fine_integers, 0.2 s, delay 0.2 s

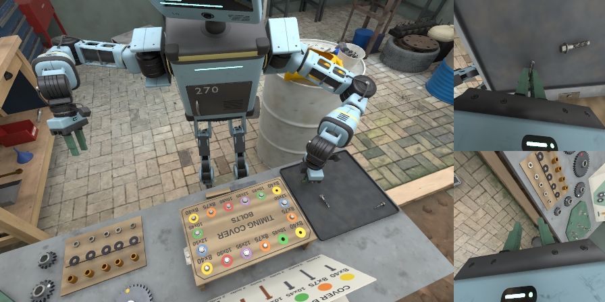R 344 -498 267, 43 0 -90, 89 -16 42, 33. L 422 320 45, -1 1 -100, 99 -13 -1, 6. Base. Camera 886 -35 838, -64 5 -77, 10 99 -2
34376,-49777,26656,21482,18258,4846,3290,42208,32028,4475,-23471,-20670,-15,646,0,0,0

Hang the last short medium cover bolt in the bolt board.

34381,-49777,26656,21482,18259,4844,3290,42510,31771,6743,-26265,-16976,-54,46,1,3,-1
